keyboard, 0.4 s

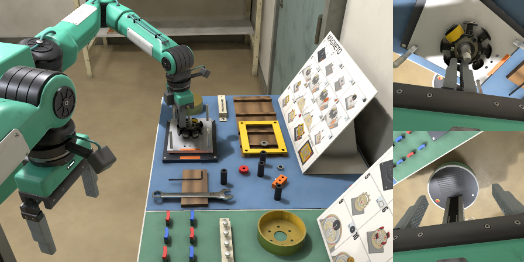R -203 446 427, 0 100 0, -31 0 -95, 110. L -61 666 1021, 1 100 0, 38 0 -92, 6. Base. Camera 731, -1 57 82, 100 2 0

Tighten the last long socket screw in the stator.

L> d1 w4 e51 x6
